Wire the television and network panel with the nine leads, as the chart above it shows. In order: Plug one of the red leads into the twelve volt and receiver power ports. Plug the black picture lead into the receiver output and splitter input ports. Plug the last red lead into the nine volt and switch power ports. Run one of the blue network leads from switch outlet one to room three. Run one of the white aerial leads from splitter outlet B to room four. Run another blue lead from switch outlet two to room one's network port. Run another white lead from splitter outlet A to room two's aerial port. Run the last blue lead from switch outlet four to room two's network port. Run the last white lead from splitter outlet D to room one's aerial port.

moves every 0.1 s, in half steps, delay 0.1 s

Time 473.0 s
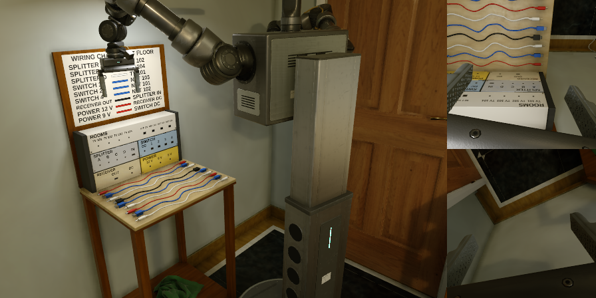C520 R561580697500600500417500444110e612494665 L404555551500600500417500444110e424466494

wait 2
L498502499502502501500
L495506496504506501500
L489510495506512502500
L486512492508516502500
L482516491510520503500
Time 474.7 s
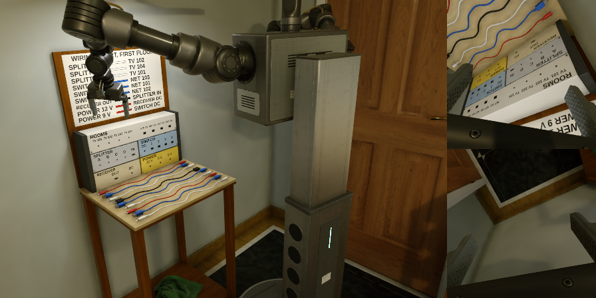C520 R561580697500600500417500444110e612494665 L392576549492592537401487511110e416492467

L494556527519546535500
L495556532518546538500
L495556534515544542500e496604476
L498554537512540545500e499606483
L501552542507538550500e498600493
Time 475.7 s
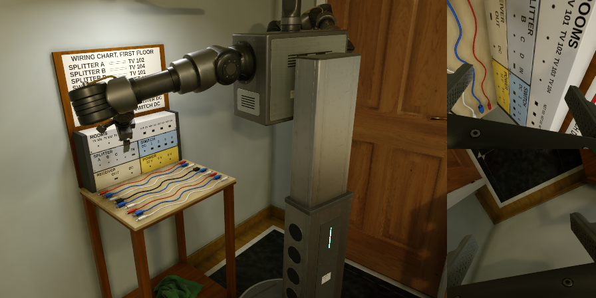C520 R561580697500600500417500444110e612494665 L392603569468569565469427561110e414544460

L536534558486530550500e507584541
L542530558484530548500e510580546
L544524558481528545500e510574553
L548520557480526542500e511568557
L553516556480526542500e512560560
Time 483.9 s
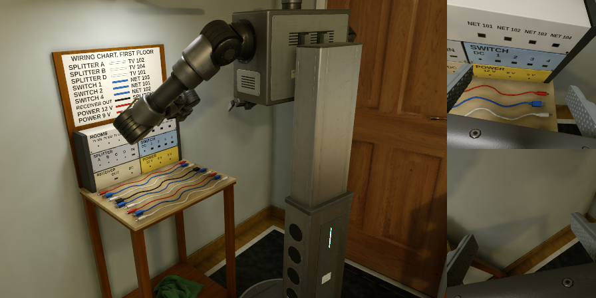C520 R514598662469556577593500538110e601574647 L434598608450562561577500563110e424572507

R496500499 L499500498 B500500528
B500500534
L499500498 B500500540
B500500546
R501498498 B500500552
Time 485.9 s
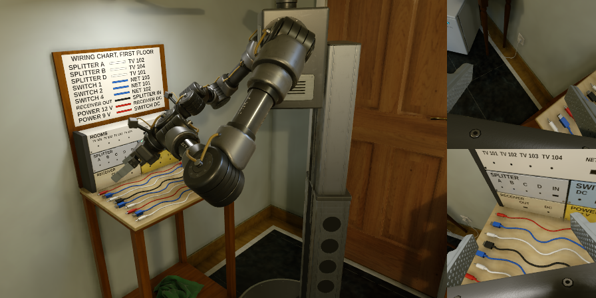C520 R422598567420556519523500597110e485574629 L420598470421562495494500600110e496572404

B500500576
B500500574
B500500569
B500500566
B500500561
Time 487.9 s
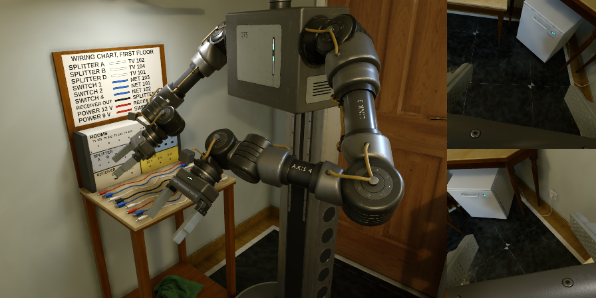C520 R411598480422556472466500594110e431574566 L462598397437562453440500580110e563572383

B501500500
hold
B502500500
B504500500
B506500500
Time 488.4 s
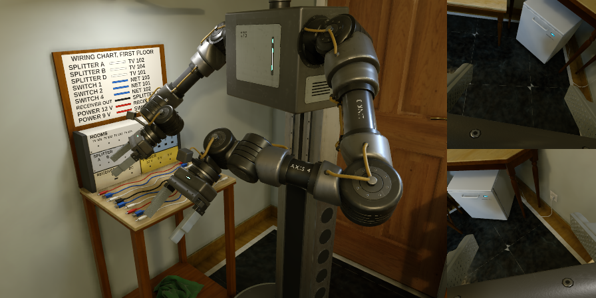C520 R412596480422556472466500594110e429574565 L463597398436561453440500580110e561572382

B506500500
B506500500
B507500500
B508500500
B508500500
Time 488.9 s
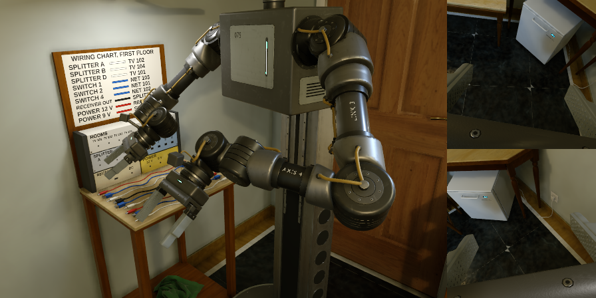C520 R408597478422556472466500594110e426574563 L459598395437561453440500580110e558572380

B509500500
B510500500
B510500500
B510500500
B510500500
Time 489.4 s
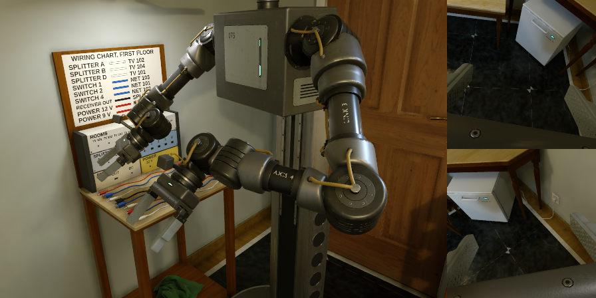C520 R403597475422556472466500594110e422574560 L454598392437562453440500580110e554572377

B511500500
B511500500
B511500500
B510500500
B510500500
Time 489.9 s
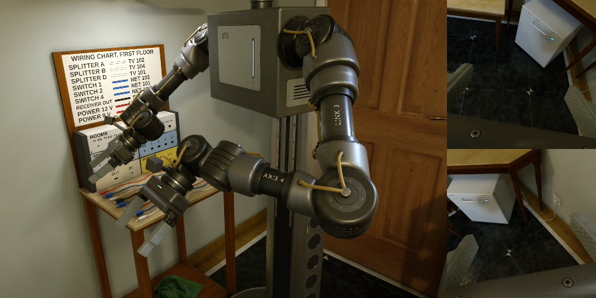C520 R398598471422556472466500594110e417574557 L449598389437562453440500580110e549572374

B510500500
B510500500
B510500500
B509500500
B509500500
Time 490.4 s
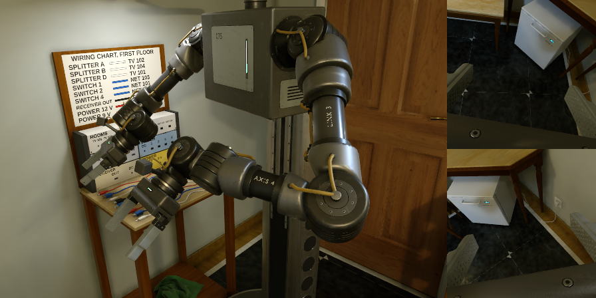C520 R393598469422556472466500594110e412574554 L444598386437562453440500580110e544572372

B508500500
B507500500
B506500500
B506500500
B505500500
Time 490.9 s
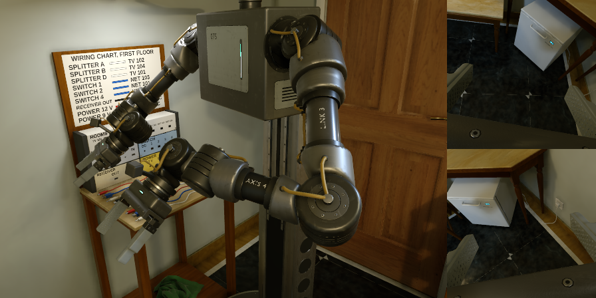C520 R390597466422556472466500594110e409574552 L441598384437562453440500580110e541572369

B504500500
B503500500
B503500500
hold
hold
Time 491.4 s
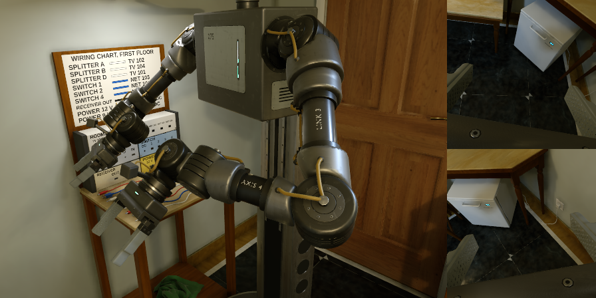C520 R388597465422556472466500594110e407574551 L439598383437562453440500580110e539572368

hold
hold
hold
hold
hold
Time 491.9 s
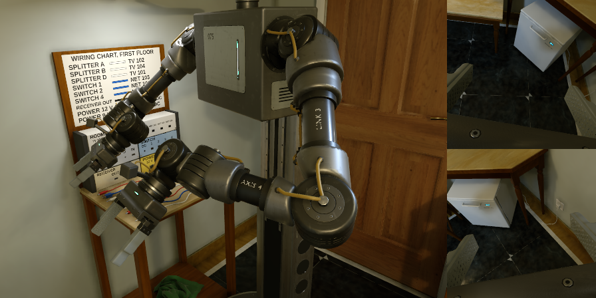C520 R388597465422556472466500594110e407574551 L439598383437562453440500580110e539572368

hold
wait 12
B500500504
B500500509
B500500512
B500500512
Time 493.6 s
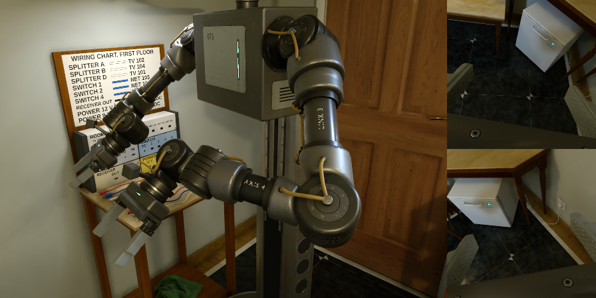C520 R388598463423556471465500594110e406574550 L441598382438562452439500579110e540572368

B500500508
hold
hold
hold
hold
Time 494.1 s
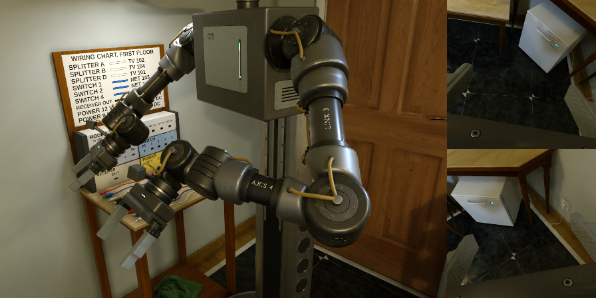C520 R389597460423556470463500593110e405574547 L443598380439562451437500578110e544572369

hold
hold
hold
hold
hold
hold
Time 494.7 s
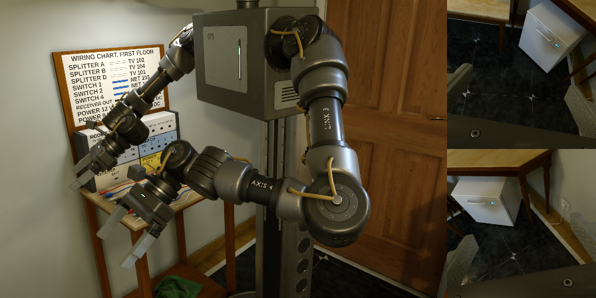C520 R389597460423556470463500593110e405574547 L443598380439562451437500578110e544572369

hold
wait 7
B500500498
B500500494
B500500488
B500500482
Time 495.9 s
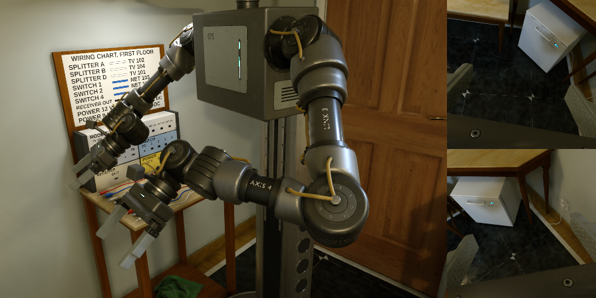C520 R389597461423556470464500593110e406574548 L442598381438562451438500578110e543572369

B500500477
R499500502 B500500471
L498500501 B500500466
R499500502 B500500461
R499500502 B500500456
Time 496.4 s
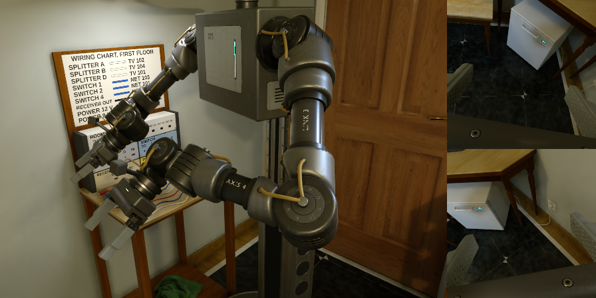C520 R386597475420556478473500596110e410574559 L431598389434562457446500584110e530572368

B500500451
B500500447
B500500443
R501500502 L499500502 B500500438
B500500434
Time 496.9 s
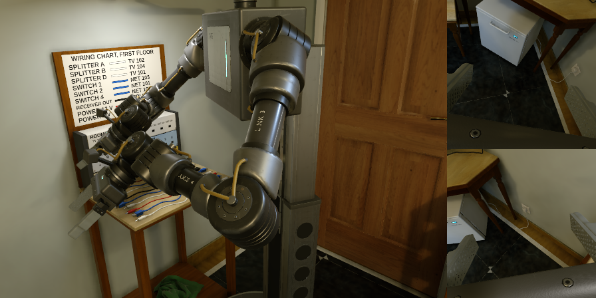C520 R382598502418556493491500600110e422574580 L410598409427562470463500593110e503572370

B500500431
L501498502 B500500429
B500500425
B500500422
B500500419
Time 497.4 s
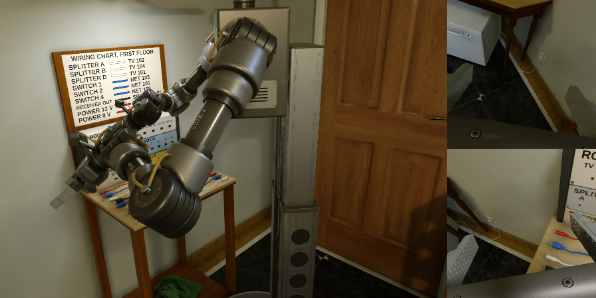C520 R387598540419556515518500598110e446574605 L389598444422562491488500599110e468572381

B500500419
B500500416
R501498502 B500500415
B500500414
B500500413
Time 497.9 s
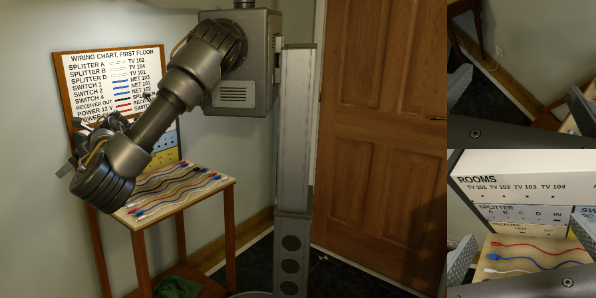C520 R404598582427556539547500588110e481574625 L377598489423562515519500598110e433572404

B500500414
R500500500 B500500415
L500500500 B500500415
B500500417
B500500419
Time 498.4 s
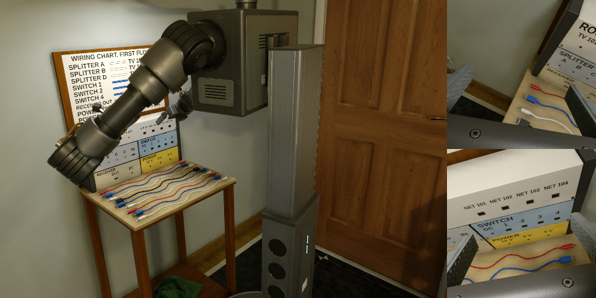C520 R436598617444556561573500568110e522574633 L380598538432562539550500587110e405572440

B500500420
B500500421
B500500424
B500500427
B500500431
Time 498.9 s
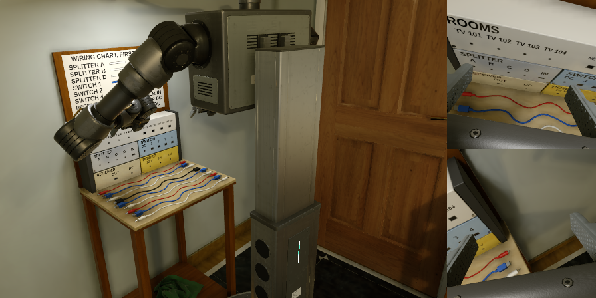C520 R473597639464556575590500543110e560574629 L396598580447562558574500568110e392572479

R499500498 B500500434
B500500438
B500500441
B500500446
L501500498 B500500451
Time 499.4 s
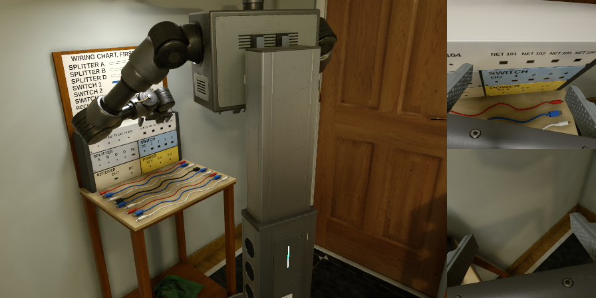C520 R507598648484556581598500520110e589574617 L418598609462562569588500548110e389572513

L499500498 B500500455
B500500461
R498498499 B500500466
B500500471
R498500499 B500500477
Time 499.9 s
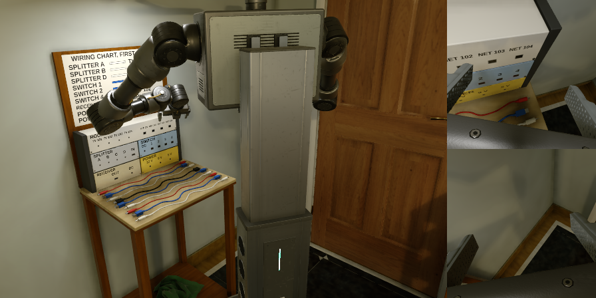C520 R530597649497556583600500504110e607574605 L437598626474562574594500533110e392572535

L499500498 B500500482
R498500499 B500500487
B500500493
L498498499 B496500498
B485500500
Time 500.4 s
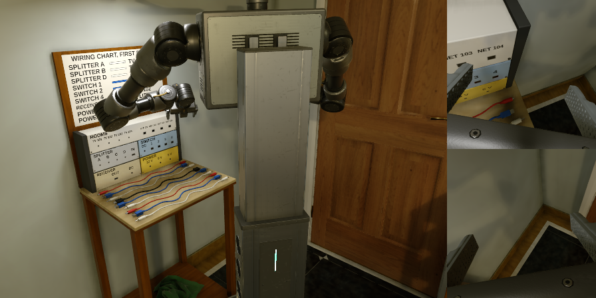C520 R539598649502556583600500498110e612574600 L444598631479562576596500527110e394572543

B470500500
B457500500
B452500500
B454500500
B464500500
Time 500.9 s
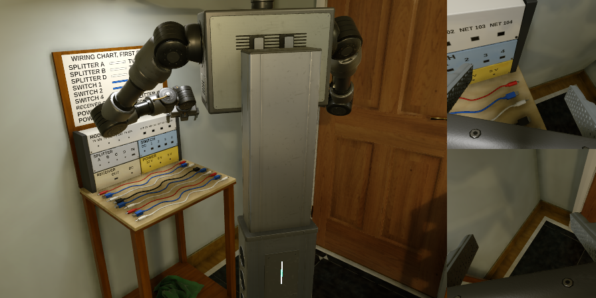C520 R542597631502556583600500497110e615574583 L447598614479562576596500527110e397572526

B479500500
B493500503
B500500512
B501500526
R497498497 L497500495 B501500539
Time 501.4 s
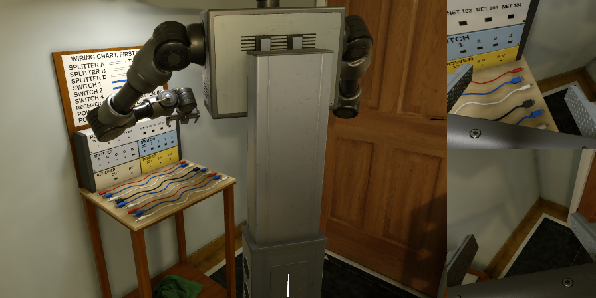C520 R542598622501556583600500499110e616574574 L447598603478562576596500528110e399572514

B500500550
R495496495 B500500559
L498500499 B500500566
B500500572
R499502502 L500500500 B500500575
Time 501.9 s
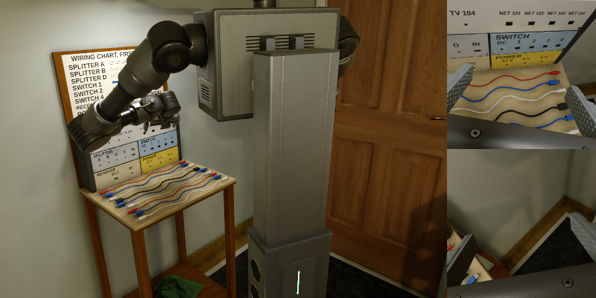C520 R514597621485556581598500518110e595574589 L424598584463562570589500546110e394572487

B500500575
B500500572
B500500568
B500500561
B500500553
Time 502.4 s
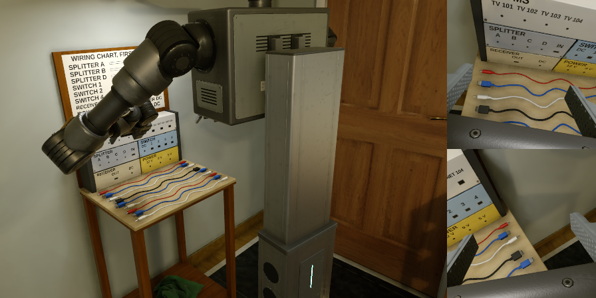C520 R475597611464556574590500544110e563574602 L399598550446562557573500569110e397572449

B500500542
B500500530
R504500501 L501500502 B500500517
L503500505 B504500505
B515500500
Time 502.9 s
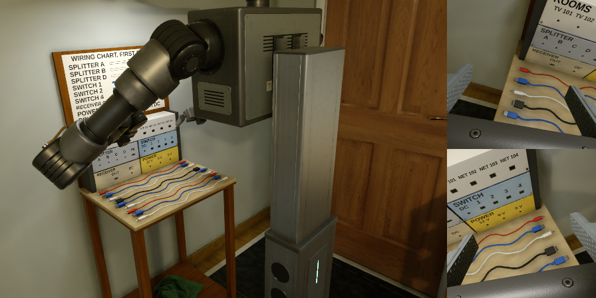C520 R457597601453556568582500557110e545574605 L390598531438562549562500578110e402572430

B531500499
R493504509 B542500499
B546500499
B540500499
R503498497 B526500500
